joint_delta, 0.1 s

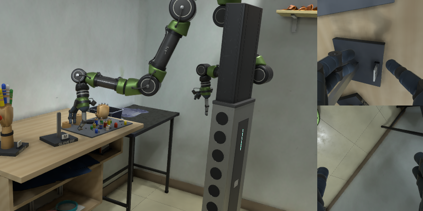R joints -1 -45 139 0 -107 36, 208 -269 134, 33 -37 -87, 76 -43 48, 126, tips 0 -75 146, 12 74 147, -12 74 147. L joints 29 14 83 -20 -113 -39, 492 479 89, 29 8 -95, -95 13 -28, 47, tips 0 33 146, 12 -31 147, -12 -31 147. Torso joints 827. Base. Camera -730 1457 552, 58 -79 -22, -79 -60 7

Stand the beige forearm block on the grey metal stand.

Ri500500500m500500500 L494463572515525529528t500513500i500486500m500486500 B500500500
